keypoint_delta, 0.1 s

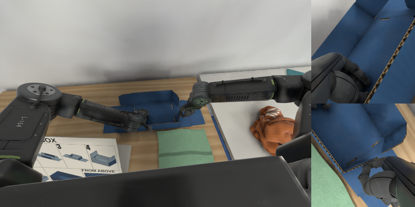R 162 550 253, 16 85 -51, -26 53 81, 0, tips 28 66 79, 24 93 102, 5 33 54, -8 32 49, -18 31 46. L -60 633 291, 0 100 0, -29 0 -96, 13, tips 12 -27 105, 17 -52 106, 3 -53 105, -10 -53 102, -24 -54 92. Base. Head -6 57. Camera 648, 0 84 54, 100 0 0

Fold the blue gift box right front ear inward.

R481496496486500497489501498t500499501i502503499m500500500r500500500l501500500 L499506499499500496502500505t500503500i500498500m500500500l500501500 B500500500
